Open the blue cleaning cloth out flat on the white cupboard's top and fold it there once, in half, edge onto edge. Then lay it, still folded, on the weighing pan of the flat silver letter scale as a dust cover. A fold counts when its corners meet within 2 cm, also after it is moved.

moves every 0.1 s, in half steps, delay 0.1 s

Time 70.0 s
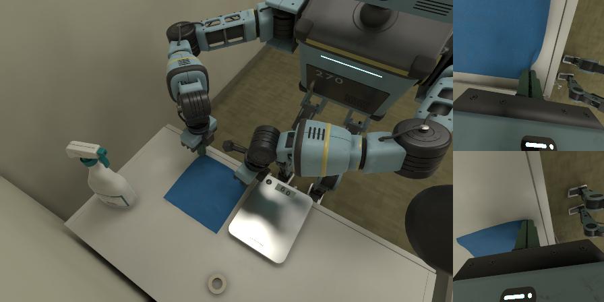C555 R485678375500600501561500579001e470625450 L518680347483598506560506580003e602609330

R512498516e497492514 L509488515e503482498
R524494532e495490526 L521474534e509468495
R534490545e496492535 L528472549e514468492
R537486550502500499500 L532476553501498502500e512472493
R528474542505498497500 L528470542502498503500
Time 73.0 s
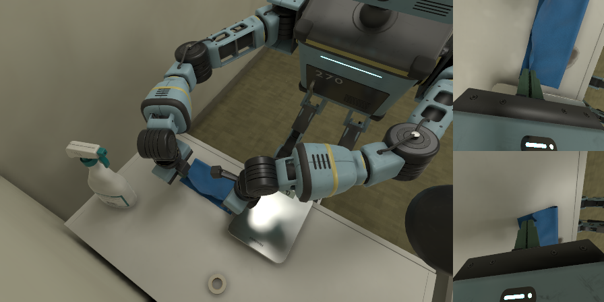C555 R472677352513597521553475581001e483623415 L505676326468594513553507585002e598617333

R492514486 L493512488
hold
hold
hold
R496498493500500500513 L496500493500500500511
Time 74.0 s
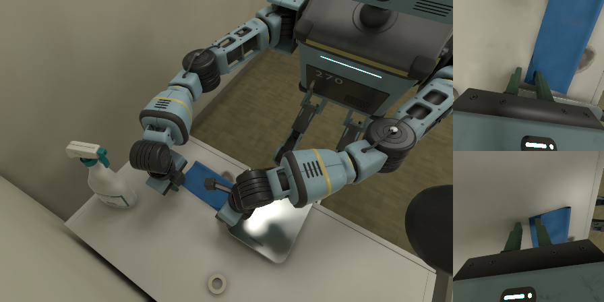C555 R469679347513597521553476581028e488622408 L502678321468594513552507585028e593619339

hold
hold
R501480502495500503500 L501500497497498502495
R504464507491500505500 L501502495496498505491
R511468519488500507500 L502500492494498506500
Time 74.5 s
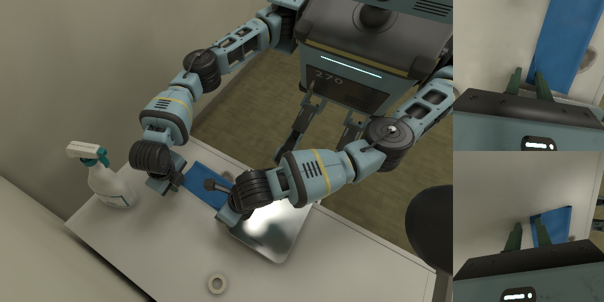C555 R469677347512597519553477582028e487622409 L502678321467594511552508585024e594619339

R522484529488500507500e456496567 L499500491493496504500
R528496534488500507500 L497500488493496504500
R529506536488500507503 L495496489493498504500
R526522531490500506500 L499478494495498503500
R520532525490500506500 L501460502497502502500
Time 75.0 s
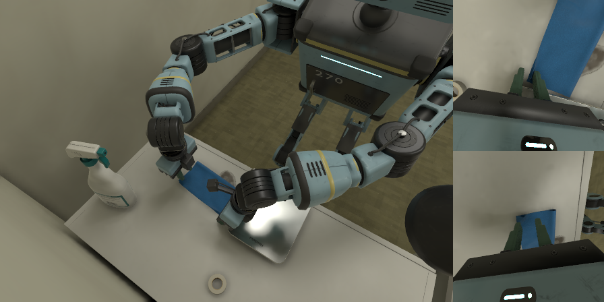C555 R475674355504600507554492584031e475622430 L502677318463593504549516586019e597617334

R511534514491500505500 L505468504495514499500
R502532503493500504500 L506484506491528496500
R492520502 L505492509490534495500
R485506509498500501500 L506492506488536496500
R481502514500500500497 L507492507488534496500
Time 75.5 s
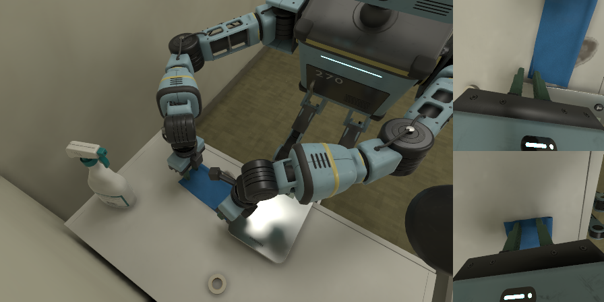C555 R477681358500600501554500584031e474626435 L503671320465594505563520575019e597614334

R483498510500500500496 L505492509487534494500
R488474507 L504492510487534494500
R495446508500500500507 L505494511490534495503
R502426522500502500500e490466522 L506496510490534495500
R502424546500506500510e486462542 L506496510488534496500
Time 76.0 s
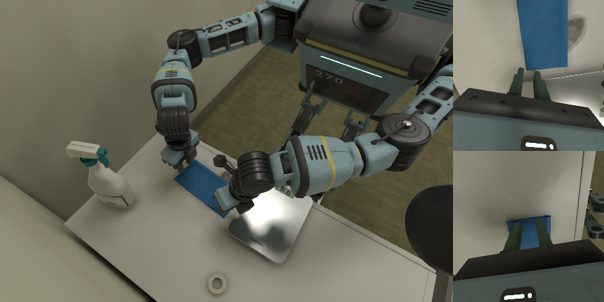C555 R473675360500600500554500584034e473623437 L504669322472596504585523547022e596612336

R500438573500510500500 L505496511488534496500
R501458591500514500510 L505498511488534496500
R501468598500514500500 L505498511488534496500
R500470596502514499506 L505498511488536496500
R501476582502512499500 L505500511487534494500
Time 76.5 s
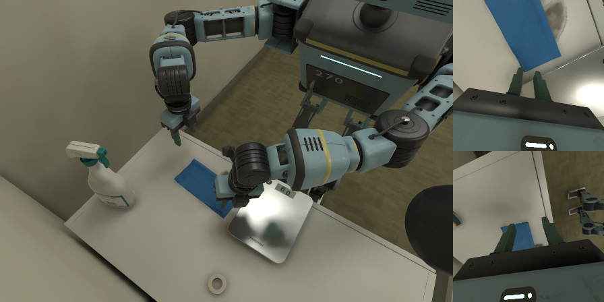C555 R473659383499600500563501577060e469616462 L506668325478597501597522511022e594610338

R502482564502510499500 L505500511487534494503
R501490537 L505500511490534495500
L504502510490534495500
R500500500 L502504511488534496500
L502502511488534496500
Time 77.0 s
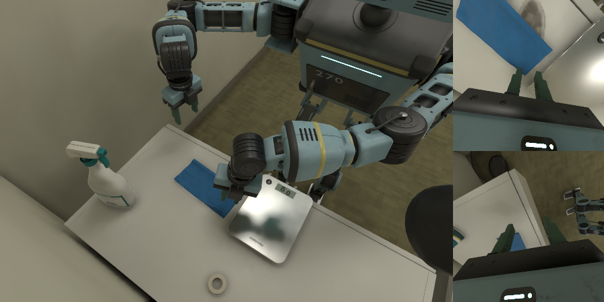C555 R474656394500600500568500573060e469615470 L507668328482598497596517480025e593609339

L503500512488534496500
L503502512488534496503
L504502510488534496500
L504502510490532495500
L501500506493520497500
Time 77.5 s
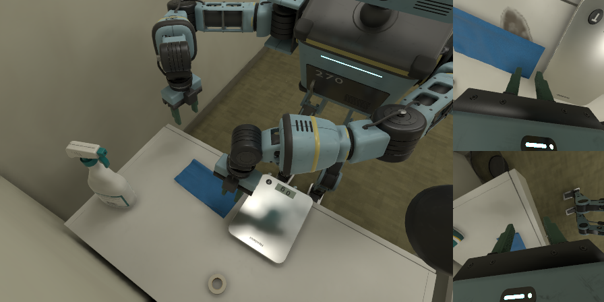C555 R474656394500600501568500574060e469615470 L508669331485598490583507445028e593608339

hold
hold
hold
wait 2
L500528493500502500497
L502554485
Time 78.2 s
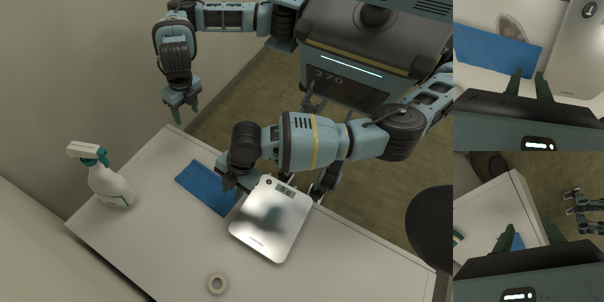C555 R474656394500600501568500574060e469615470 L508669332485598489580505440027e593609339

L502558487
L500546496500500500492
L497526502
L494512506
R497502499 L494512506
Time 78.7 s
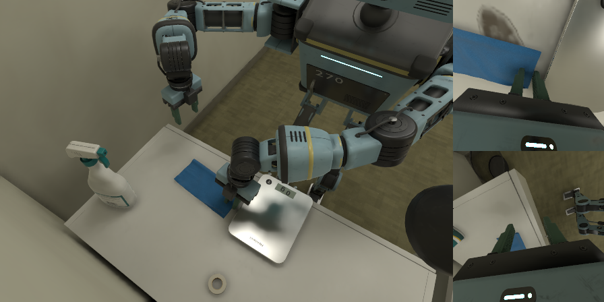C555 R474655394500600500568500574060e469615470 L508679330485598489580505440018e592614340

hold
L497510502e504520500
L495510503501502502491e502526499
L493510504e498518504
L493510507500500500500e494516509
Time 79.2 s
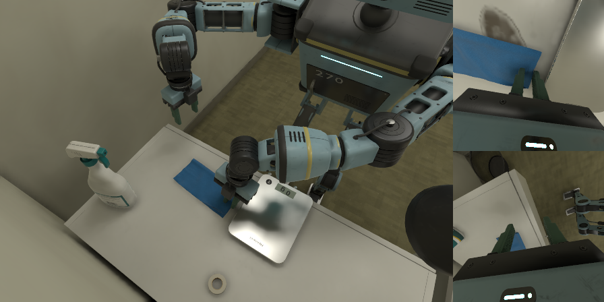C555 R474656394500600501568500573060e469615470 L507679330485598489579505439008e592617341

Le497518507
L497508502e502520503
L497508499500500500495e504520502
L497508502
L493508504
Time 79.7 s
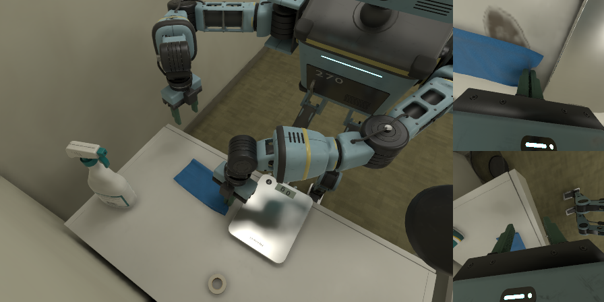C555 R474656394500600501568500574060e469615470 L506680331485598489579505439002e591621342

hold
L498508504
hold
hold
L499494503
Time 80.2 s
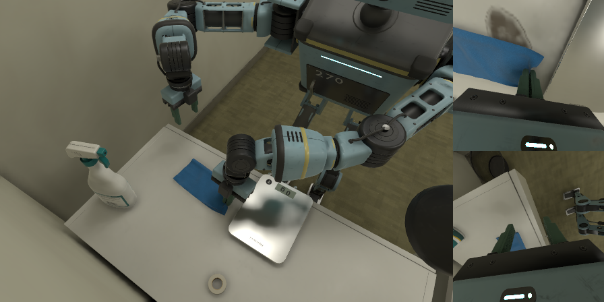C555 R474656394500600501568500574060e469615470 L506680331485598488579505439002e590621343

L501478502
L507462496
L512456493
L510472494
L503490498
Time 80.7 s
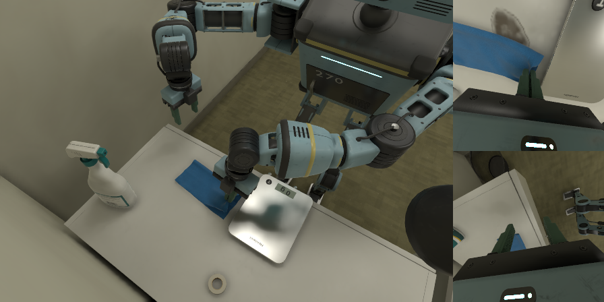C555 R474656394500600501568500574060e469615470 L507672331485598489579505439002e592617340

hold
hold
L497518502498500504500
L494534501496500505500
L496536500
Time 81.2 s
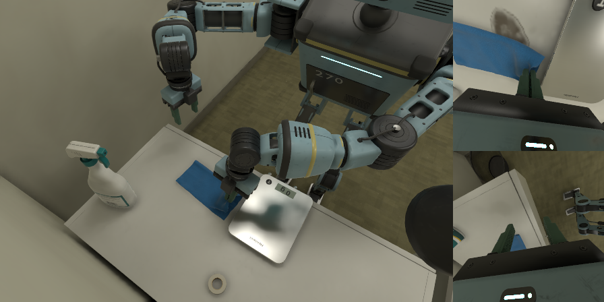C555 R473656394500600501568500574060e469615470 L507674331484598488579505439002e593617340

L497526502498500501500
L498516501
L498510501
L495506503500500504500
L490502506502502508500
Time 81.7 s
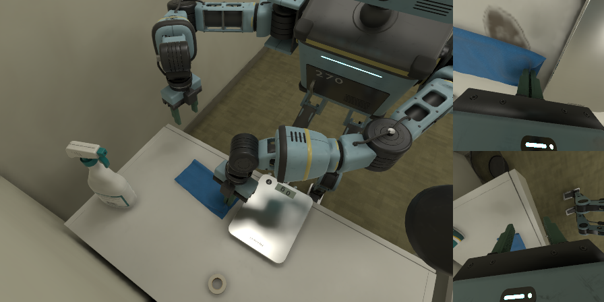C555 R473656394500600501568500574060e469615470 L506679331482597486579506439002e593621340

L488502507
L489502509
L491498508
L497494502500500500522
L507492496
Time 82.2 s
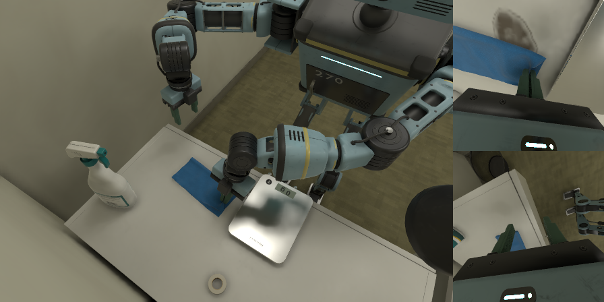C555 R473656394500600501568500574060e469615470 L503679333480597488579508439002e592621341

R502500496500504500497 L514488492
R512504478500516500500 L511468491
R522510459500528500495e497498460 L508444498
R527512448500532500500 L523426500
R527510448499534503500 L547420497
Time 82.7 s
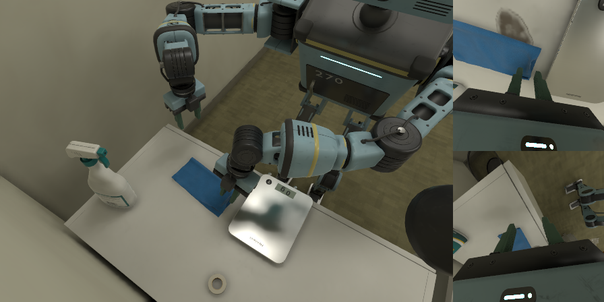C555 R477657387500600501580500560054e469615462 L507667332480597487578508439024e596615336

R530512449499536503500 L575440496
R530512449500536500495 L599466498502498496504
R527512448500534500500 L609484499505496492500
R527512448500534500497 L611488498506496491509
R528512450498534501500 L611490498505498492500
